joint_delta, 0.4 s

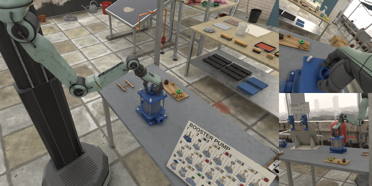R joints -60 19 99 -6 -81 8, 385 531 211, 0 0 -100, 63 78 0, 38, tips 20 26 149, 31 83 150, 8 84 150, -14 51 68. Torso joints 822. Base. Camera 1076 -192 1049, -57 50 -65, 66 75 0

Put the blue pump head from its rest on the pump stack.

R501498501500501500502t500499500i500502500m500501500r500500500 B500500500
